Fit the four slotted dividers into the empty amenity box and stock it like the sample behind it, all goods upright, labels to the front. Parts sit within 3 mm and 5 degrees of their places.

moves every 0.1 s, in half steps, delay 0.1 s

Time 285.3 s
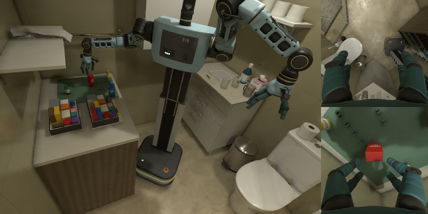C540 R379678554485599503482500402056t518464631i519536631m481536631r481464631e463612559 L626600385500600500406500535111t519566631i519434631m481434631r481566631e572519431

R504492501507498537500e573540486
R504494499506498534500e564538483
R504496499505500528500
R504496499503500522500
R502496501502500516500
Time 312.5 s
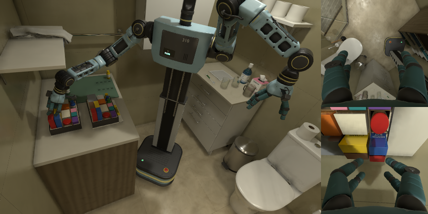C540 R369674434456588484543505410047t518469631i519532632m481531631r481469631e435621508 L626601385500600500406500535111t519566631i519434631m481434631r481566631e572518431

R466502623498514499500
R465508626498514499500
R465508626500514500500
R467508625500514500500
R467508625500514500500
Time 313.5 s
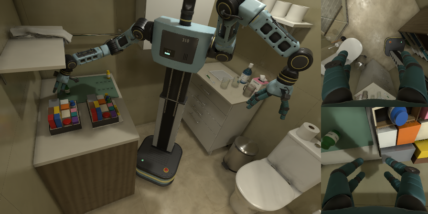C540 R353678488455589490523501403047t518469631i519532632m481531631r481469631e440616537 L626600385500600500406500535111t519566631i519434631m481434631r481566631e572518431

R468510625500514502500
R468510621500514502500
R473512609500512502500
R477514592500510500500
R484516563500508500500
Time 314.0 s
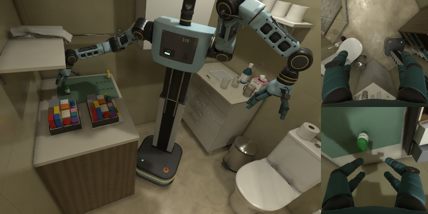C540 R346681512454588493515500401047t518469631i519532632m481531631r481469631e441614542 L626600385500600500406500535111t519566631i519434631m481434631r481566631e572518431

R491518539
hold
R502506508
hold
hold
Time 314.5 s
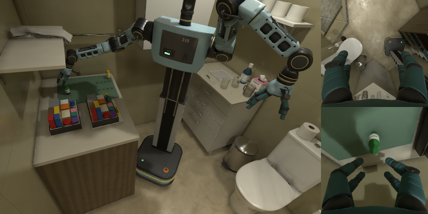C540 R345683518454589495512500401047t518469631i519532632m481531631r481469631e441614542 L626601385500600500406500535111t519566631i519434631m481434631r481566631e572519431

hold
R502510501t500505500i500494500m500495500r500505500
R503524503
R503536503t500505500i500494500m500495500r500505500
R502542501t500502499i500496499
R502536501499500502500t500506498i500491497m500492498r500508498
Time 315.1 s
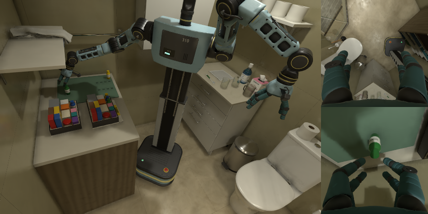C540 R345688518454589495512500401036t518473631i519526632m481527631r481474631e441615540 L626600385500600500406500535111t519566631i519434631m481434631r481566631e572519431

R502528501t500503499i500496499m500497499r500503499
R504514501t500505499i500492498m500493498r500507498
Rt500498501i500503501m500502501r500498501
Rt500498501i500504501
R502498501
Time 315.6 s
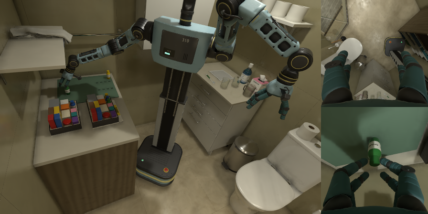C540 R345693518453588494512500401029t518476631i519522630m481523631r481478630e440617537 L626600385500600500406500535111t519566631i519434631m481434631r481566631e572518431

hold
Rt500506500i500496500m500495500r500504500
Rt500510500i500490500m500495500r500506500
Rt500505500i500493500m500495500r500505500
Rt500505500m500495500r500504500
Rt500499500i500501500m500495500r500504500
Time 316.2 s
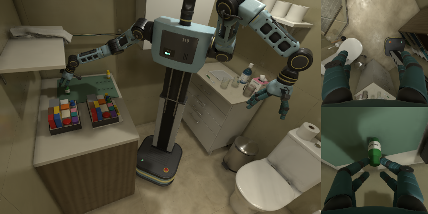C540 R345693518453588494512500401020t518482631i519518631m481519631r481481631e440617537 L626600385500600500406500535111t519566631i519434631m481434631r481566631e572519431

Rt500501500i500499500m500498500r500502500
Rt500503498i500493498m500496498r500504498
Rt500507497i500488496m500492497r500508497
hold
hold
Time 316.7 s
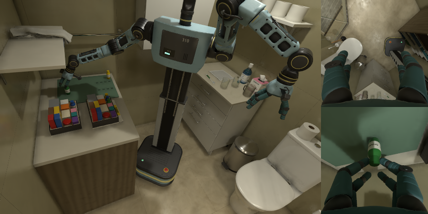C540 R345693518453588494512500401018t518483630i519517631m481514630r481486630e440617537 L626600385500600500406500535111t519566631i519434631m481434631r481566631e572519431

R502494501
R502480501
R506462499500498500500
R522442482500486500500
R542430463500472500500
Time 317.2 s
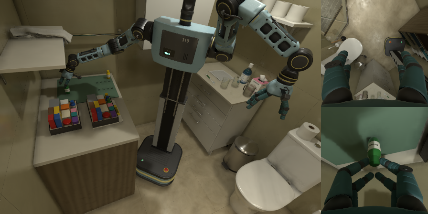C540 R345691518453588494512500401017t518484630i519517631m481508628r481491628e441616539 L626600385500600500406500535111t519566631i519434631m481434631r481566631e572519431

R566436441500456500500
R581448427500446500500
R589460417500438500500e539492540
R592466412500436500500
R591468410498436500500
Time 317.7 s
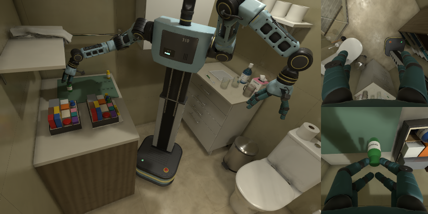C540 R360678503458588479546501411017t518484630i519517631m481508628r481491628e449612551 L626600385500600500406500535111t519566631i519434631m481434631r481566631e572518431

R591468408498438500500
R590468406498444499500
R586468403500450498500
R572472396500454498500
R552478393500456498500
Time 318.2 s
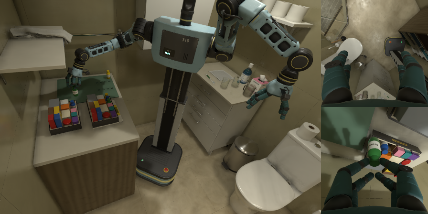C540 R377672485468588465576501435017t518484630i519517631m481508628r481491628e451610554 L626600385500600500406500535111t519566631i519434631m481434631r481566631e572518431

R518492403500454498500
R487502421498454499500
R475510446498462499500
R476508469498472500500
R488504486
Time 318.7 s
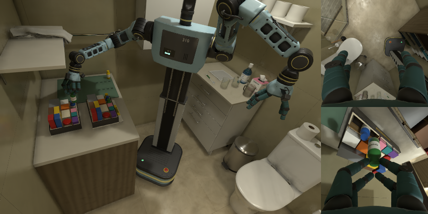C540 R380670466482588456593500463017t518484630i519517631m481508628r481491628e440608546 L626601385500600500406500535111t519566631i519434631m481434631r481566631e572518431

R497500497500494500500
hold
hold
hold
hold
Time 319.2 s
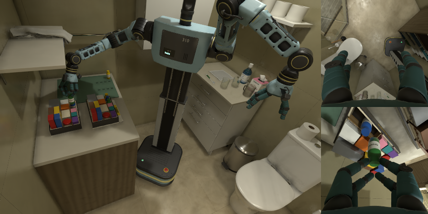C540 R379671464485588455595500469017t518484630i519517631m481508628r481491628e438607544 L626600385500600500406500535111t519566631i519434631m481434631r481566631e572518431

hold
hold
hold
hold
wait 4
R504498499498498499500
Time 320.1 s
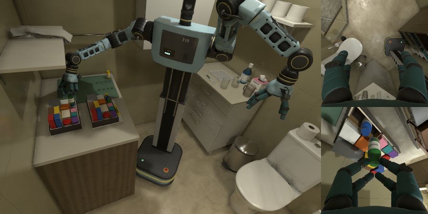C540 R379671464485588455595500469017t518484630i519517631m481508628r481491628e438607544 L626600385500600500406500535111t519566631i519434631m481434631r481566631e572518431

R504502499497496497500
R504514499
R502524500
R502528501
R502524501
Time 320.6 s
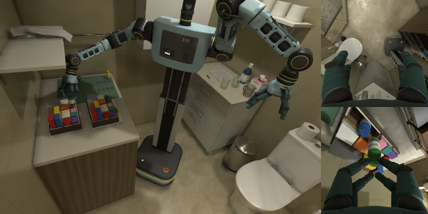C540 R379675463488588454596498470017t518484630i519517631m481508628r481491628e437609542 L626600385500600500406500535111t519566631i519434631m481434631r481566631e572518431

R503522503
R502520501
R501524504
R501526506
R501524506
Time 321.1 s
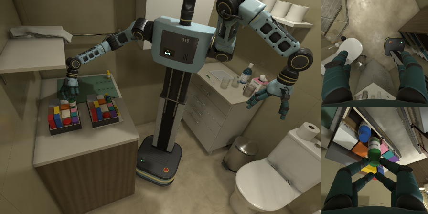C540 R379681464488588454595498470017t518484630i519517631m481508628r481491628e438611541 L626600385500600500406500535111t519566631i519434631m481434631r481566631e572518431

R501522504
R502522501
R502524501
R504530499
R504538501
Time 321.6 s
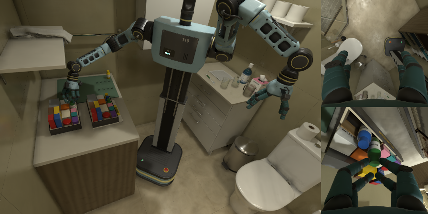C540 R379687464488588454595498470017t518484630i519517631m481508628r481491628e438613539 L626600385500600500406500535111t519566631i519434631m481434631r481566631e572518431

R504538499
R504532501
R502518501
hold
R502500501
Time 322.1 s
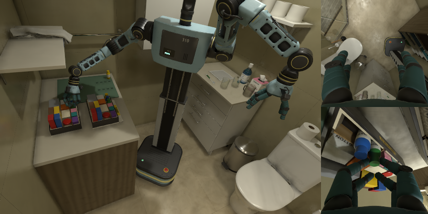C540 R379693464488588454595498470017t518484630i519517631m481508628r481491628e439615536 L626600385500600500406500535111t519566631i519434631m481434631r481566631e572518431

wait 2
R502500501t500503500i500494498
Rt500499500i500499500
Rt500498500i500502500m500502500r500498500
R502496501t500497499i500503500m500504500r500496500
R502490501t500498500i500503500
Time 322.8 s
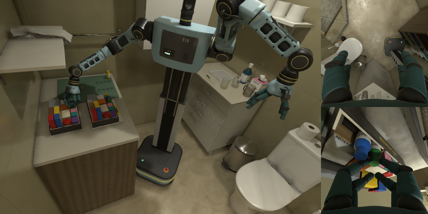C540 R379693464488588454595498470020t518482631i519518631m481509628r481490628e439616536 L626601385500600500406500535111t519566631i519434631m481434631r481566631e572518431

R502482501t500499500m500502500r500498500
R502470501i500501500m500505501r500496501
R503458503m500507502r500494502
R507448521500506500500m500507502r500493502
R513448546500516500500t500499501m500506502r500494502
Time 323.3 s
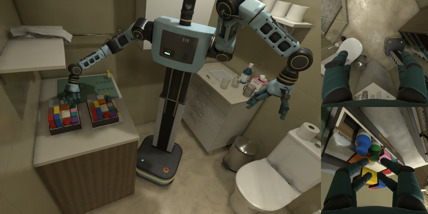C540 R379688464487588454595498470024t518480630i519521631m481516629r481484629e439613540 L626600385500600500406500535111t519566631i519434631m481434631r481566631e572518431

R521462579500528500500
R528478608500536500500
R530490624500542500500
R530494633500544500500e608514562
R530496633500546502500e624534544
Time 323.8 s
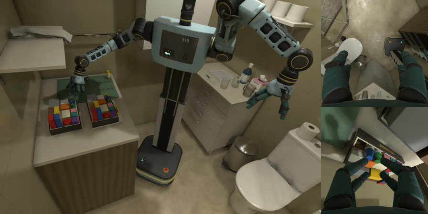C540 R383681483477588458586498449025t518479631i519521631m481520631r481480631e453610555 L626600385500600500406500535111t519566631i519434631m481434631r481566631e572518431

R532498632500546502500e631546524
R532500632502546501500e627540513
R532500632502546500500m500501500e619536498
R532502632502546500500e604522497
R531500630500546500500e596518489
